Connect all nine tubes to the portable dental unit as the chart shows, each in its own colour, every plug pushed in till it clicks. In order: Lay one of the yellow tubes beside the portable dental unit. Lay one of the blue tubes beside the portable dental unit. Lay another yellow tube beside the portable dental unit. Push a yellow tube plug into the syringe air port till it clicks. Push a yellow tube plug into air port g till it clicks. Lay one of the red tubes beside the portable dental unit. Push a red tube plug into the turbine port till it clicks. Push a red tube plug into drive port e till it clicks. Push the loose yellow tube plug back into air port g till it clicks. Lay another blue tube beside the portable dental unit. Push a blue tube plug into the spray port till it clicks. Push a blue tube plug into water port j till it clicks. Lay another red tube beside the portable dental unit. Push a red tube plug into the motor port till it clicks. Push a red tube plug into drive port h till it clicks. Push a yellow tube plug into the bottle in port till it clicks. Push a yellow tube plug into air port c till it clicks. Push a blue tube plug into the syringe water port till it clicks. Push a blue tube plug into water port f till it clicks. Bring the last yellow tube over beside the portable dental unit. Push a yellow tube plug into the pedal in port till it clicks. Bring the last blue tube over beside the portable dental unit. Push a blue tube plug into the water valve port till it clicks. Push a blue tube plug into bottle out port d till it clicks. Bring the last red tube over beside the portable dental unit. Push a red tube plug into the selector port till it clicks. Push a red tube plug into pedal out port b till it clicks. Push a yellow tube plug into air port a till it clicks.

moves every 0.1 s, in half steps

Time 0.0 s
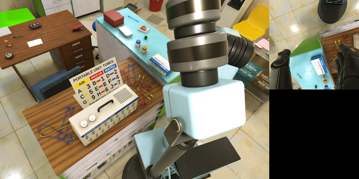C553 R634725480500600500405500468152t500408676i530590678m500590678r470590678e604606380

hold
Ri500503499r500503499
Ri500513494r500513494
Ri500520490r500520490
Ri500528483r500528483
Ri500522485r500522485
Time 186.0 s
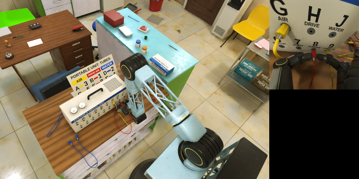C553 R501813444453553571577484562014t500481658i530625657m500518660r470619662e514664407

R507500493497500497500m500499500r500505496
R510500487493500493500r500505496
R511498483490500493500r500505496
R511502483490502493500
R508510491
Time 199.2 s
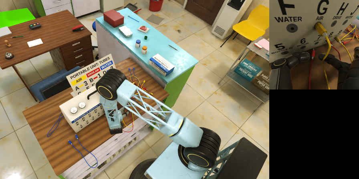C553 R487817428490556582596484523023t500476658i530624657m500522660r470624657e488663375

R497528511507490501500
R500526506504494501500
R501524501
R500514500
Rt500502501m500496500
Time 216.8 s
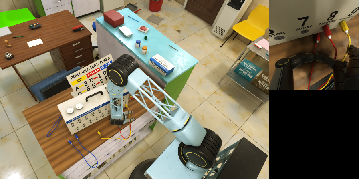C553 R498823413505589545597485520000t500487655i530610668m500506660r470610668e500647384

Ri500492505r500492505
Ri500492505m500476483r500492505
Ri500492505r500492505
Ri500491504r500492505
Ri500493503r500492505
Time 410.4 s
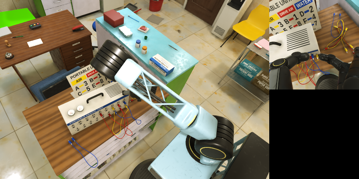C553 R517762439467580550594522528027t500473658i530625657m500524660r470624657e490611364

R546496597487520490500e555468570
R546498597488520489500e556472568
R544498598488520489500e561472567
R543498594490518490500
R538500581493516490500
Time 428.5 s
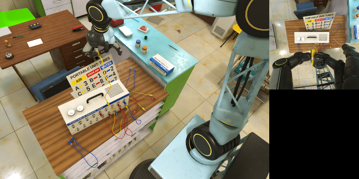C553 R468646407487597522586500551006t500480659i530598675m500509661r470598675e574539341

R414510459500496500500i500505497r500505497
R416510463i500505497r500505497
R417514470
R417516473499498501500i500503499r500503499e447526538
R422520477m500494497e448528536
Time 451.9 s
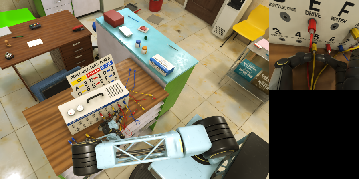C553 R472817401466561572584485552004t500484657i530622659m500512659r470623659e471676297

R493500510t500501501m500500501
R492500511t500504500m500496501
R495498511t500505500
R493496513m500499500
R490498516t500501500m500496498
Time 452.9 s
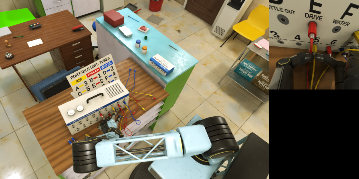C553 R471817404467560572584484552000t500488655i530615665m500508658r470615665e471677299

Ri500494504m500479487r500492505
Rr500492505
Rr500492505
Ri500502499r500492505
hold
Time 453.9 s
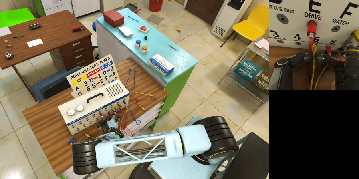C553 R471817403466560572584484552007t500483657i530613667m500513658r470613666e471677298

R523486456t500491501i500512490r500512491
R522476446t500496500m500504501
R514460442e507464440
R502446441
R488432444m500499500
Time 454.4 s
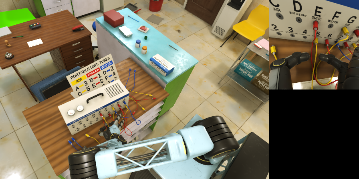C553 R476808388466561572584485552025t500475658i530625656m500523660r470624658e472668285

R471426450t500501500
R454432453501498499500e517424445
R438452454501494499500e520450444
R424488455500490500500e516482454
R416518458500488500500e512512464
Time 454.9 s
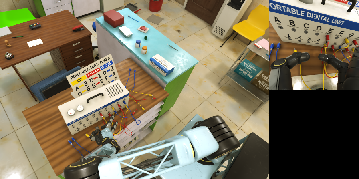C553 R462795374463561570581484556024t500475658i530625656m500522660r470624658e476651272

R416532463500488500500e509526470
R426540470500488500500
R449552487
R470560502500496500500
R485554510
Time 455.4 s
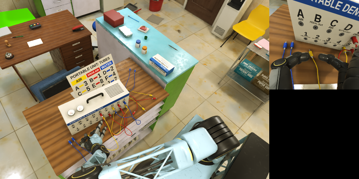C553 R445807369458561568577483562024t500475658i530625656m500522660r470624658e477663269

R495538509499498501500e496538516
R499520504e499520507
R499506501
R501502501
hold
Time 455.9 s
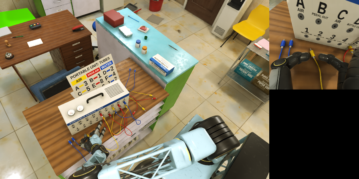C553 R443813370458561567576484563024t500475658i530625656m500522660r470624658e477668270

hold
hold
R499512507503494503500t500499500m500501500
R495524514506486506500
R495532517507482507500
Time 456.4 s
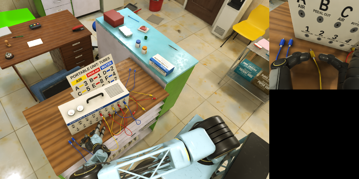C553 R443816372452558566573484567025t500475658i530625656m500523660r470624658e477673272

R493536516510482507500t500499500
R496536510506488506500e510562501
R499532504503494503500e508544500
R499518501
Rt500502501m500498500
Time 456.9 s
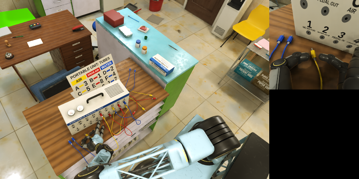C553 R441822374445554564568485572025t500475657i530625656m500523660r470624658e478684274

Rt500505501m500495500
Rm500495500
Rt500504501m500495500
R506510506t500504500m500495500
Rt500504500m500495500
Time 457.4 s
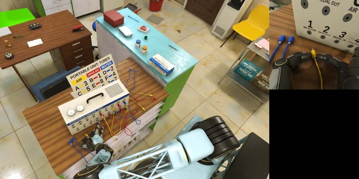C553 R441822373444554563568486572015t500478659i530625656m500516660r470624658e477684274

Rt500505500m500495500
Rt500505499m500499500
Rt500505499m500501500
Rt500505499
Rt500505500
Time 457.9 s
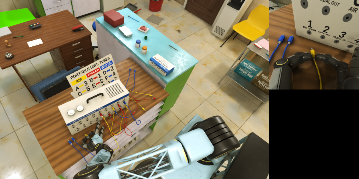C553 R441822373445554563568485572010t500482658i530625656m500515660r470624658e477684274

Rt500505500
Rt500501499m500499499
Rt500505496i500497502m500490495r500499501
Rt500511493i500494505m500481489r500495504
Rt500515491i500493506m500477486r500492507
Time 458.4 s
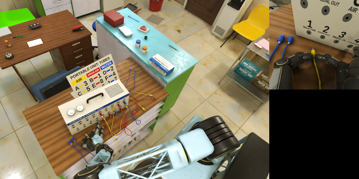C553 R441822373445554564568485572007t500483658i530621660m500513659r470622660e478684274

Ri500492506r500492507
Rt500516491i500492506r500492506
Rt500516490i500492506r500490507
Ri500492505r500490507
Ri500492505
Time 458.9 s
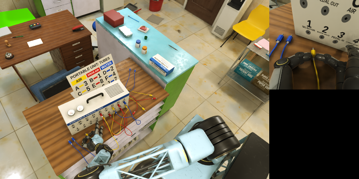C553 R442822374446554565568483571006t500482659i530609669m500512659r470613666e478684273

R500508500i500492505
R501488499i500492505
R504462496i500492504r500496503e496464493
R504430493e495438485
R505406491t500513491i500496502m500483490r500503498e495414482
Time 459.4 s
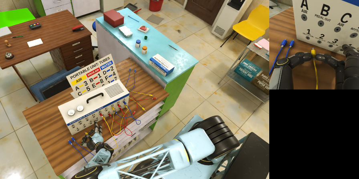C553 R442811372445554564568483572006t500483659i530598675m500513659r470605672e477676271

R505398491t500511493i500495502m500487493r500502499e498404482
R505396491t500512492m500485492
R507396493499504501500t500514491i500497501m500483490r500502498e507398484
R511402497497506500500t500515490m500480488e510400490
R517432508491516497500t500516489i500501500m500478486r500500499
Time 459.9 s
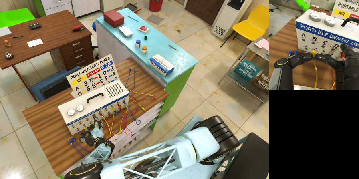C553 R445784370448555565570485570006t500483659i530594677m500513660r470606671e478649268

R524464521487528496500r500495502
R525492529486534497500r500493504
R522512529487534496500r500492504
R510546530491524497500r500493503e489534514
R496574527496512499500e483568517
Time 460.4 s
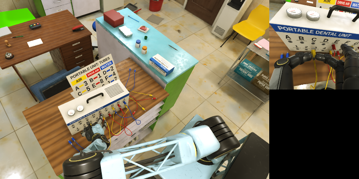C553 R450788378466564569585490551006t500483659i530595677m500513660r470596675e477641274

R488564530e485564522
R482534530
R489512520
R495504509
Rt500515490i500499500m500480488r500499501
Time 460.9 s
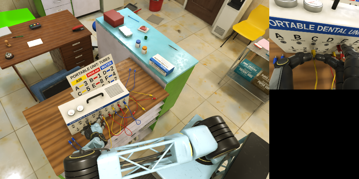C553 R447795383467564569586489551006t500483659i530595677m500513660r470595676e474651279

Rt500512492i500498501m500485492r500497502
Rt500508495i500497501m500491496r500496502
Ri500499500r500498501
hold
Ri500502499m500490495r500501499
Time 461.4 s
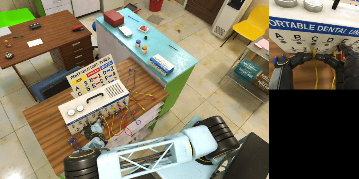C553 R447795383467564569586489551006t500483658i530593677m500513660r470592677e474651279

hold
R500500503500502500500
R499498504503504500500
R496498507506506503500
R496498504506506503500
R496498504506506503500
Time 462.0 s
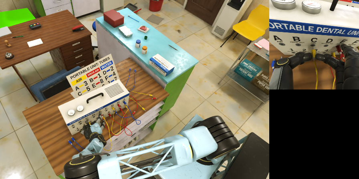C553 R447795384469562572588489547006t500483658i530594677m500513660r470593677e475654275

hold
R500500503501502501500t500509495m500487492r500501500
R501500501m500488493
Rt500510495m500486492
Rt500508495m500488493
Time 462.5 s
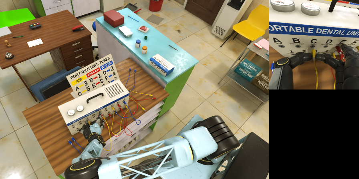C553 R446795385470560574589490545006t500484658i530594677m500513660r470594676e476656273

hold
Rt500508495
hold
R500500503499498499500
R497502503496498499500
R497502503496498499500
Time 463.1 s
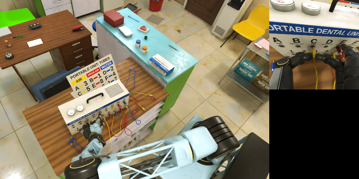C553 R446795385470561573588489546006t500484659i530594677m500513660r470594676e475655275

R499500501t500510495m500485492
R500498500499500499500t500508495m500488493
Rt500509495m500487493
Rm500488493
R500500503t500510494m500485492
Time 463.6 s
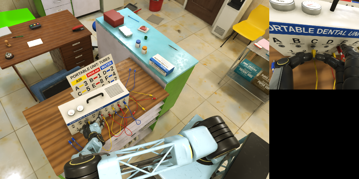C553 R446795385470562572588489546006t500484659i530594677m500513660r470595676e475654276

Rt500511493m500483490
Rt500513492m500480488
R499498501500498500500t500515491m500477486
R497498503499498499500t500517490m500475484
R497498506499498499500t500517489
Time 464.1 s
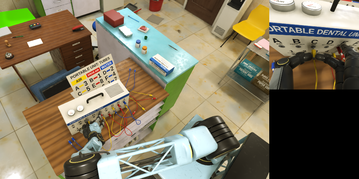C553 R445795386470563572588489546006t500484659i530594677m500513661r470595676e475653277

R496498507m500475483
R495500509t500517489
R495500509500498500500
R495498511
R495498511501500499500
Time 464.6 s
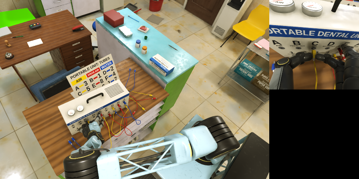C553 R444795387470564571588490546005t500484659i530594677m500513661r470595676e474652279

R495498511501502499500
hold
hold
hold
R500498506
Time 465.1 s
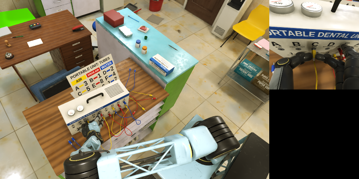C553 R444795387471564571589490545006t500484659i530594677m500513661r470595676e474653278

R501498504i500501500m500475483r500499500
R503498503t500512492i500506497m500481488r500507496
Rt500504496i500520489m500494495r500519489
R500498503t500498498i500523486m500503498r500521488
Rt500497499i500520486m500504499r500518488
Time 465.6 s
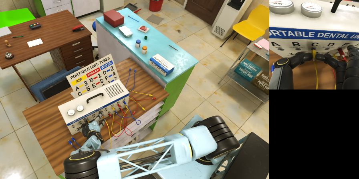C553 R444795387471563572589490545007t500483658i530614666m500514660r470611668e474653278

Rt500496500i500514489m500504500r500519485
Rt500497500r500518484
Rt500499500m500501500r500509492
R501500499r500501500
R505500491501496501500r500497503
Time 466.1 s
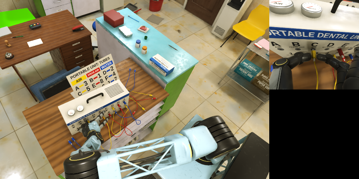C553 R444795387470563572588489546013t500481658i530624657m500517660r470628654e474653278

R511502483503490503500r500496504e501502496
R514504480503488503500r500498502
R512508484503492503500r500502498
R507516493501496501500r500502498
R504520499r500501499
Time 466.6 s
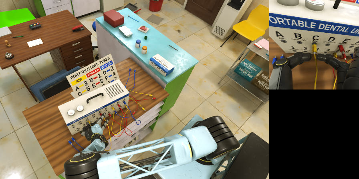C553 R447798383464561571585490552013t500481658i530624657m500517660r470623658e474655277

R503514500r500502498
Rr500502498
hold
Rt500502500m500498500
Rt500501500m500499500r500502498
Rt500504498i500497502m500494497r500500499
Rt500501500i500501500m500499500r500502498
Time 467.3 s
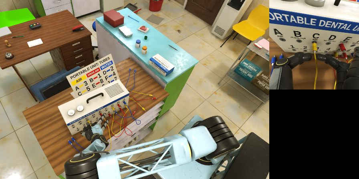C553 R447799383464561571585490552010t500482657i530624658m500515659r470622660e474656278

Rt500501500m500498500
Rt500505498i500497503m500491496r500502498
Rt500500501i500501500m500500501r500504496
Rt500502499i500500501m500497499r500503497
R500500503t500499501i500502498m500503502r500503497
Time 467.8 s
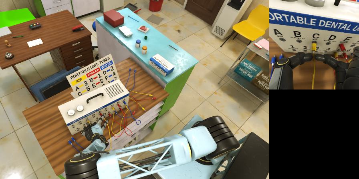C553 R447799383464561571585490552003t500485657i530624658m500511659r470620661e474656278

R496500507t500500501m500503502
R493498510m500500502r500505495
R495496511t500504501m500496501
R495494511m500495500
R495494514t500504501m500494499
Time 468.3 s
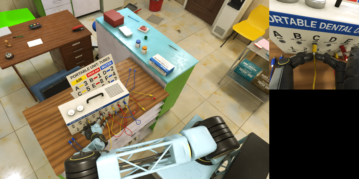C553 R446798384464561571585489552001t500487657i530620661m500512661r470618662e474656279

R492496517t500501499m500494496
R489498520t500507496i500501499m500484490r500503498
R489498523t500512493i500497502m500476484r500499501
Rt500513493i500494505m500474482r500495504
Ri500494505m500475483r500492506
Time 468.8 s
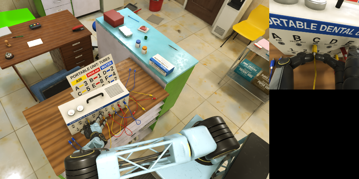C553 R445798386464561570585489552000t500488655i530614666m500511660r470618663e473656281

Ri500496503r500492506
Ri500496503r500494504
Rr500494504
hold
Ri500498501r500494503
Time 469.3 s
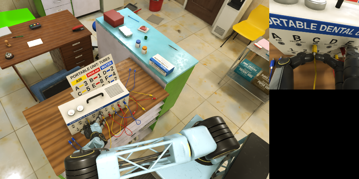C553 R445798386464561570585489552000t500488655i530609670m500511660r470609669e473656281

hold
Rr500495503
Ri500497502r500493504
R493496513t500512494m500476484r500493504
R496500507t500506497i500502498m500484489r500500499e500506500
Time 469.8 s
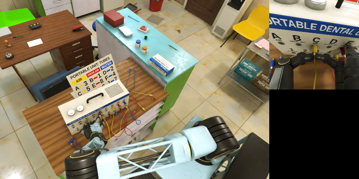C553 R445798386464561571585489552000t500488655i530606672m500511660r470603673e473656281

R499500501t500495501i500512491m500499496r500514491e503506489
R507498490t500488504i500514490m500511500r500516489e504502487
R511492477t500486504i500514489m500513500r500518487
R506486459t500489502i500510492m500513501r500512490
R490482446t500495500m500506500r500507494
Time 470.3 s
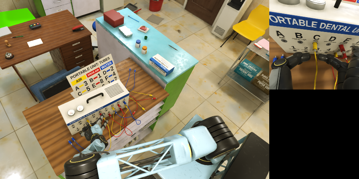C553 R446797381464561571585490552022t500476658i530622660m500522660r470624658e475655276

R471488441501498499500m500501500r500501499e524498432
R452496443r500501499e530518423
R438508443503500497500e534534419
R431516442504500496500
R428518442503498497500
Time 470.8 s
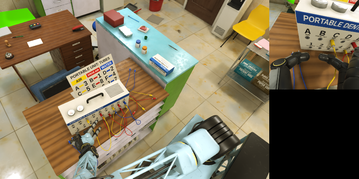C553 R432797365465561571584487553025t500475658i530625657m500523660r470623658e483660256

R434520442503496497500t500501500
R438524452e486498526
R444542469500498497500e467498560
R453552488e474524553
R474552498e488542530
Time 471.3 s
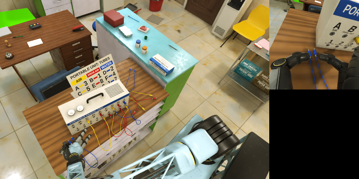C553 R417807355465561571583484554024t500475658i530625657m500523660r470623658e481667260

R487536504e495538517
R499524507
R499508504
hold
hold
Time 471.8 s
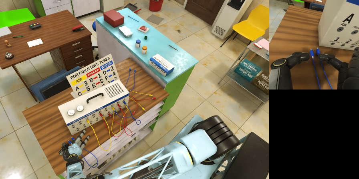C553 R415813355465561571583485554024t500475658i530625657m500523660r470623658e480672263

hold
hold
R497514509506500503500t500499500m500501500
R492530514510500504500
R490538516510500504500
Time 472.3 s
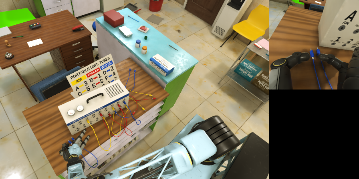C553 R414816357464558573583484554025t500475658i530625657m500523660r470623658e480677264

R493536513509500505500
R497532509
R500526503e497526517
R500516500
Rt500501501m500498500
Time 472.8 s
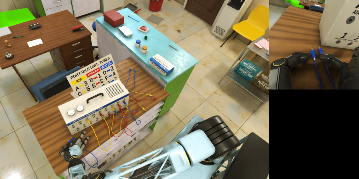C553 R412822358462554575583485553025t500476657i530625657m500524660r470623658e480685267

Rt500504501m500495500
R503510500503500497500t500504501
Rt500504501m500495500
Rm500495500
Rt500504500m500495500
